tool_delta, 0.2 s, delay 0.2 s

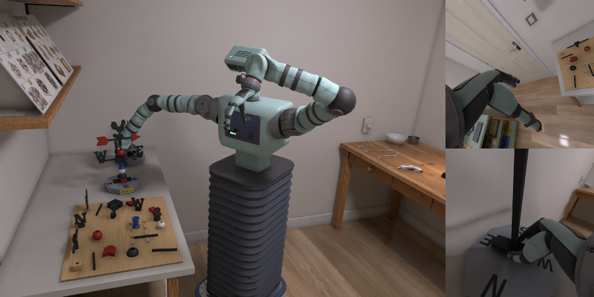R -525 759 1927, -41 78 47, 76 1 65, 13, tips 13 21 105, 13 55 105, 5 38 53. L 54 305 1077, 0 100 0, 61 0 79, 81, tips 13 10 103, 18 -89 104, 3 -90 105. Base. Camera 807, 1 34 94, 100 -4 0

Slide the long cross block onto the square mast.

R496501503500500500487t500510498i501492498m500500500 L500500500 B500500500
